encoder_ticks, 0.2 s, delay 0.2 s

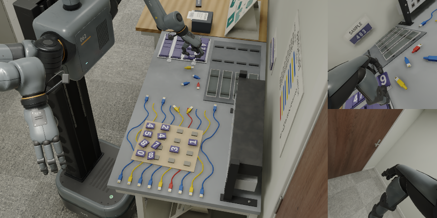R joints 83 144 -68 113 -85 76 -142, 359 -518 482, 0 0 -100, 71 -71 0, 96, tips 17 -13 122, 29 106 123, 6 107 125, -18 107 121. L joints -61 86 2 114 -7 -16 97, 333 497 59, 0 0 -100, -97 -24 0, 19, tips 17 -22 108, 26 -70 109, 6 -45 64, -13 -42 57. Torso joints 731. Base. Camera 902 -932 1296, -31 61 -73, 89 45 -1
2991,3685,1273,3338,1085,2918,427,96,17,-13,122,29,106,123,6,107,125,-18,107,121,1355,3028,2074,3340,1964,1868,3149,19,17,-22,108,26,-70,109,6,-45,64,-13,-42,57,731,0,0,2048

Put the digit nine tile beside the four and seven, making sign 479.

2991,3683,1276,3335,1086,2921,427,96,17,-13,122,29,106,124,6,107,125,-18,107,121,1320,2951,2105,3238,1967,1918,3164,3,18,-29,106,26,-64,107,6,-45,64,-13,-41,57,729,0,0,2048
